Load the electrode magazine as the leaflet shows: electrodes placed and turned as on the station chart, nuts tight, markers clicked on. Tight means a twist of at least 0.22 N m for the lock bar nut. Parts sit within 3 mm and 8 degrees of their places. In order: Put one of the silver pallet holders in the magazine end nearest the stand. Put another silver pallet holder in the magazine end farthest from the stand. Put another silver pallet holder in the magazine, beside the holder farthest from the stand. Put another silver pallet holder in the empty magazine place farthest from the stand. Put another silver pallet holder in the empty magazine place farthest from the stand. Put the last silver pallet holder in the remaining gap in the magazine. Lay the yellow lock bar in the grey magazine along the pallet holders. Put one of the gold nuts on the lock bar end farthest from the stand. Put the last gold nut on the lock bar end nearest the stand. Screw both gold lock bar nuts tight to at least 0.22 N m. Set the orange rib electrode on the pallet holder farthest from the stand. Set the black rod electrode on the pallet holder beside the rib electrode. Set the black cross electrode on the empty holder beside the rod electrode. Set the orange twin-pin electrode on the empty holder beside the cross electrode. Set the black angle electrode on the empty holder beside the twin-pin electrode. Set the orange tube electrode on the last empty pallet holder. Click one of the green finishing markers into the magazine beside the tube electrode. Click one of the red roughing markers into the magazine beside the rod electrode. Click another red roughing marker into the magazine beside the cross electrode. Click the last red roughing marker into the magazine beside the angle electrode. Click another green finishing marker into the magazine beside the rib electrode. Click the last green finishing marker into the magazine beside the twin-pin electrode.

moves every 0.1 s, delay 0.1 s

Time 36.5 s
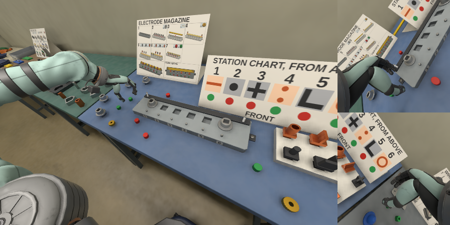C547 R621563277500600500529500596041t513512604i518566605m503566606e621525180 L444573347500600501427501432043t512488604i518432606m504433606e380524275 E530532

L442500498500509500500
L443503498500508501500
L447509498499507501500
L453514498499507501500e497509499
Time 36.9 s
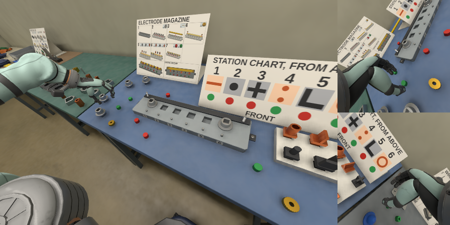C547 R621563277500600500529500596041t513512604i518566605m503566606e621525180 L416574347501600500418501443043t513489604i517433606m504433606e376526265 E530532

L468516498500505501500
L483516498
L493509498500501501500
L498501499
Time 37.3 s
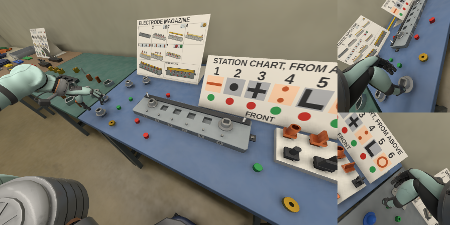C547 R621563277500600500529500596041t513512604i518566605m503566606e621525181 L404581346501600500414500448043t513489604i517433606m504433606e376529265 E530532

hold
hold
L501505499
L502511500t500497500i500503500m500503500
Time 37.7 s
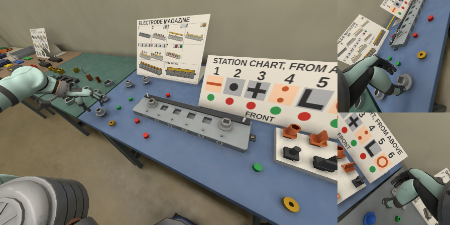C547 R621563277500600500529500596041t513512604i518566605m503566606e621525181 L404582347500600500414500449043t513489604i517433606m504433606e376529265 E530532

L501512500t500495500i500505500m500505500
L500511499t500495500i500505500m500505500
L500507499t500496500i500506500m500505500
L500504499t500496500i500506500m500505500
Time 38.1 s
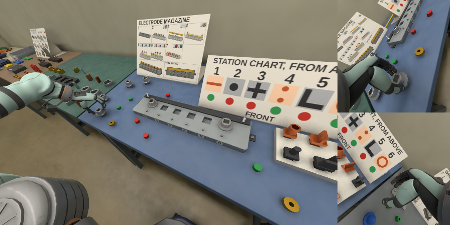C547 R621563277500600500529500596041t513512604i518566605m503566606e621525180 L404588347500600500414500449033t513484604i517438606m504439606e376530266 E530532

Lt500496500i500506500m500506500
Lt500496500m500506500
Lt499500500i500502500m500501500
Lt500491498i500507498m500502498
Lt501481495i500512496m500505497
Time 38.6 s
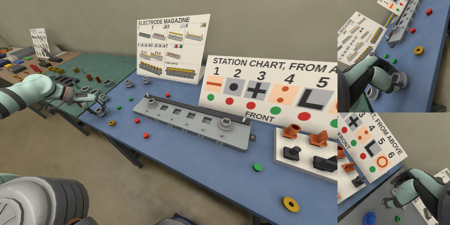C547 R621563277500600500529500596041t513512604i518566605m503566606e621525181 L404589347500600500414500449027t513482605i517442606m504442606e376530266 E530532

Lt502475492i500516495m500508497
Li499515495
Lt502479494i499514496
L502497499t502484496i499511497m500507498
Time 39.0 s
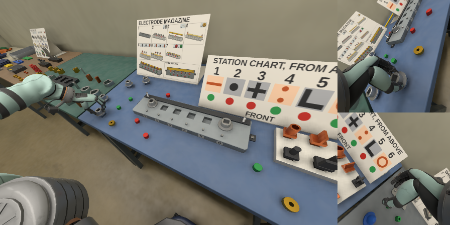C547 R621563277500600500529500596041t513512604i518566605m503566606e621525180 L404589347500600500414500449024t513480604i518444605m504443605e376530266 E530532

L510489498501500499500
L521480497501501498500m500506498
L539475496501501496500
L554474494502502494500t502482495i499512496
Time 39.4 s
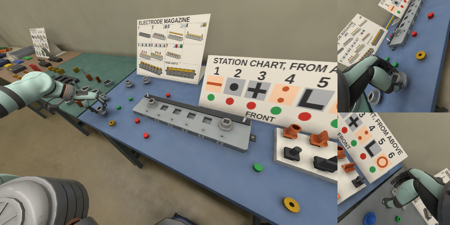C547 R621563277500600500529500596041t513512604i518566605m503566606e621525180 L409585346501600501414502449024t513480604i518444605m503443605e376529265 E530532

L560477493502502494500t502479494i499513496m501507498
L562480493502502494500t502477492i499515495m501508497e504499514
L564483493502503493500t502476492e506500519
L564486493503503492500
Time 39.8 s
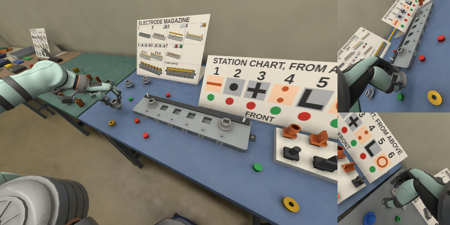C547 R621563277500600500529500596041t513512604i518566605m503566606e621525180 L437575344510599504413511452023t513480604i519444605m504443605e377527270 E530532

L564490493503502492500m500509497
L564494493502502493500
L562503493502502493500
L555511494502502493500
